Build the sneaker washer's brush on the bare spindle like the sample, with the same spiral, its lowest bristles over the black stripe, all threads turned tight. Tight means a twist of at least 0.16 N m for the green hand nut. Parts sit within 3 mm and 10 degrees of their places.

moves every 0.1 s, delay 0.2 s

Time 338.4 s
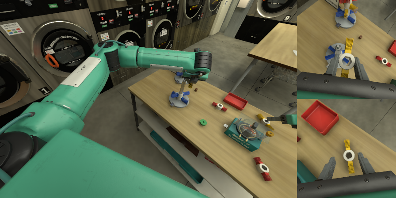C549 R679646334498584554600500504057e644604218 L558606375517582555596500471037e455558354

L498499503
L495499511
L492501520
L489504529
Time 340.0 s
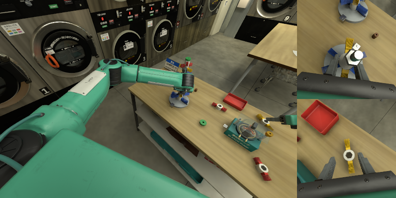C549 R679647334498584554600500504057e643605218 L555641388516582555596500472037e453577352

hold
L497500499499500500521
hold
L498499499500500500500
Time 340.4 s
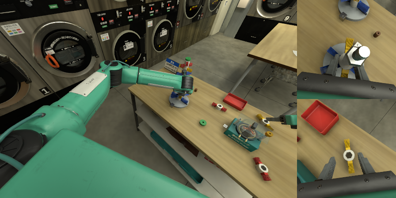C549 R679647334498584554600500504057e643605218 L554643388516582555596500472051e453578352

hold
L500497498
L498492495
L496484490
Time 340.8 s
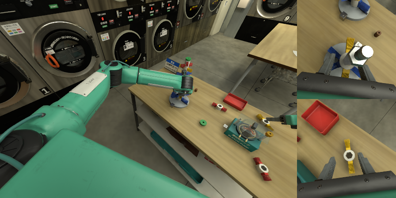C549 R679647334498584554600500504057e643605218 L554643387516582555596500472058e453578352

L493472482500501500500
L492461474500503500500
L491452468499505500500
L489451470499507500500e485475504
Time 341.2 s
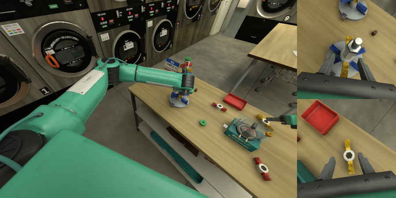C549 R679647334498584554600500504057e643605218 L552633380517582555595500470058e450573354

L480459490499511500500e473477503
L472471515499514500500e459481502
L467490537499515500500
L468505549499513500500
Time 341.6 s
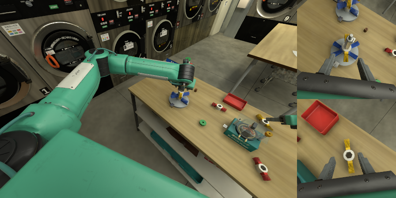C549 R679648335498584554600500504057e643605219 L545617377525582551590500456058e438564355

L471512555500511500500
L473516555500510500500
L474518555500509501500
L474519554500509500500
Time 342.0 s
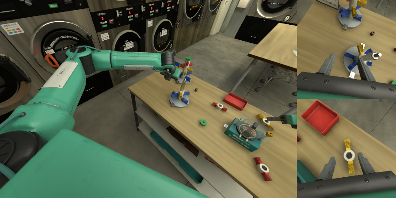C549 R679646334498584554600500504057e644604218 L534620398533583545581500441058e424565354

L475518552500509500500
L477517548500508500500e504507500
L483512536501505500500e508506501
L489508522501503500500
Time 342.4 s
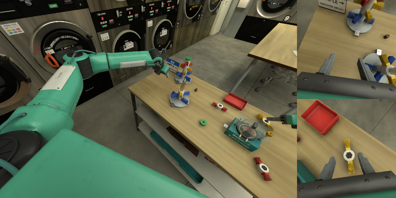C549 R679647334498584554600500503057e644604218 L524628420538584539573499432058e422569353

L495504508
L498500502
hold
hold
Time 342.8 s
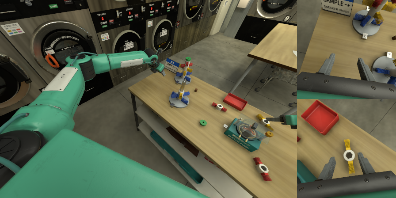C549 R679647334498584554600500504057e644605218 L522631426539584539571500430058e423571353

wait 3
L500498499
hold
L499499499
hold
R499499499
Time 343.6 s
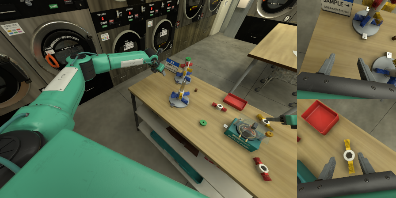C549 R679647334498584554600500504057e644605218 L522631426539584539571500430058e423571353

R500504499
R501511499
R502519501
R502523503500501499500
R500524506
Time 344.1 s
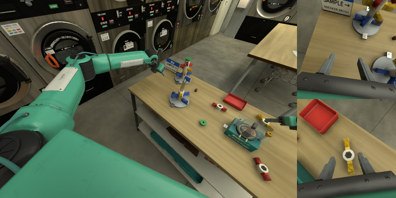C549 R680652334498584554600500504057e643606219 L522631426539584539571500430058e423571353

R499521508
R499517507500500500500
R499512505
R499506502
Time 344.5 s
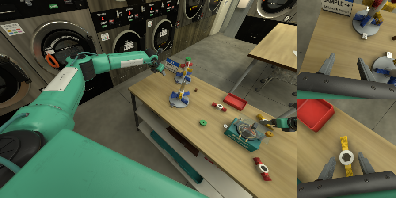C549 R680661337498584554600500503057e640609223 L522631426539584539571500430058e423571353

hold
hold
hold
R499498499500500500460
R499498500500500500460
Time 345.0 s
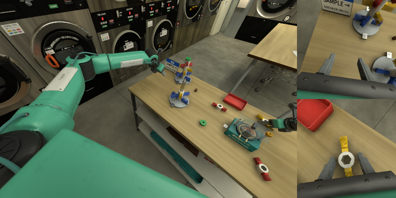C549 R680663338498584554600500503057e640610225 L522631426539584539571500430058e423571353

R499498500500500500460
R499499499500500500490
R499494499500500500490
R499486499500499500490
